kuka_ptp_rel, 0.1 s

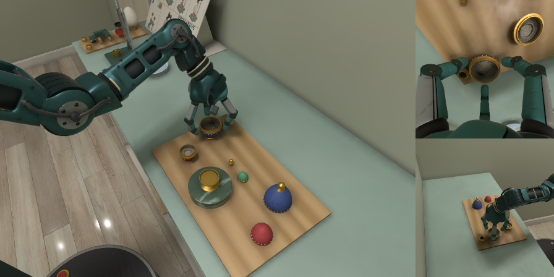R joints -22 34 67 -37 -84 -114, 577 129 60, 0 0 -100, -70 71 0, 73, tips 0 -45 152, 39 22 153, -39 23 152. Torso joints 707. Camera 384 -350 557, 24 63 -74, 91 -41 -6

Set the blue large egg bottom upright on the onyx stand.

PTP_REL {A1 -0.02, A2 0.00, A3 -0.27, A4 -0.03, A5 0.20, A6 0.18}
GRIP(64.8)
SET_thumb({thumb_x 0.0, thumb_y 1.2, thumb_z 0.0})
SET_index({index_x -1.3, index_y -0.5, index_z 0.0})
